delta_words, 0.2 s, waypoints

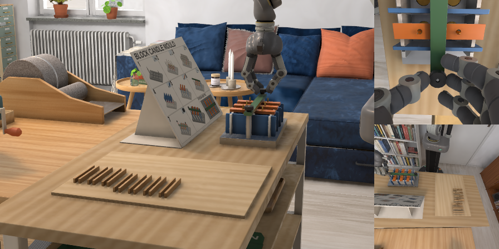R 240 358 1825, 0 100 0, -95 0 31, 21, tips 0 -22 175, 30 14 176, 0 23 178, -30 14 176. Camera 1264, 0 26 97, 100 1 0

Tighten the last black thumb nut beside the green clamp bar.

R left 2 up 1 cw 27 close 15t500512496i500499500m500490497r500499500
